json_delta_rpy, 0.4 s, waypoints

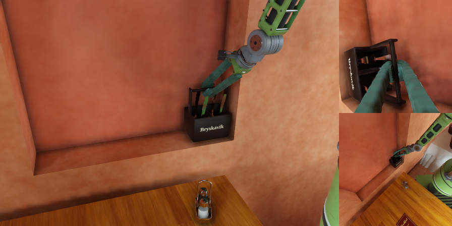R 346 615 194, 33 63 -70, 51 50 69, 7. Camera -680 247 644, 79 41 -45, 46 -89 0

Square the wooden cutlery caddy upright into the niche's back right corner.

{"arm": {"position": {"x": 2.5, "y": -0.4, "z": -3.0}, "grip": 0.00}}
